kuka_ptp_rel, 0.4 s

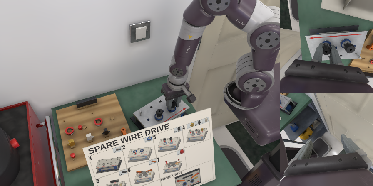R joints 52 10 29 134 59 46 18, 270 -235 188, 32 59 -74, 82 -56 -9, 94. L joints 53 9 39 125 0 7 -52, 198 373 107, 0 0 -100, 0 100 0, 26. Torso joints 815. Base. Camera -292 706 884, 59 -23 -77, -36 -93 0

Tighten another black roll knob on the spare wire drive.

R: PTP_REL {A1 0.00, A2 0.05, A3 -0.01, A4 -0.05, A5 -0.02, A6 0.01, A7 0.03}
L: PTP_REL {A1 -0.21, A2 -0.99, A3 1.48, A4 -1.04, A5 -0.08, A6 0.72, A7 -49.73}
L: GRIP(0.0)
